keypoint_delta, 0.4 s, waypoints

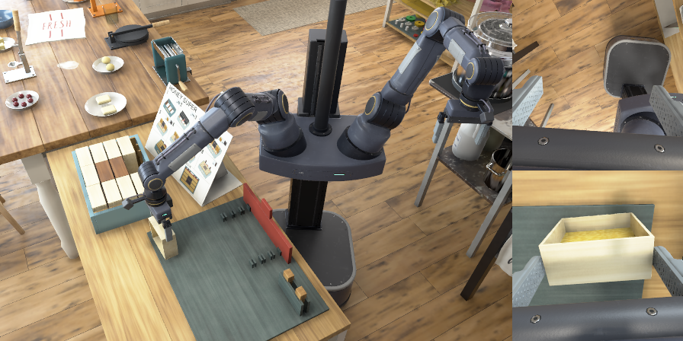R -287 1192 973, 0 100 0, -53 0 85, 110. L 583 858 1025, 0 100 0, -100 0 4, 110. Base. Camera 1314, 1 70 72, 100 -2 0

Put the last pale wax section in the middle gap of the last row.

R500500500493500510506500490 L500500500500500500500500500
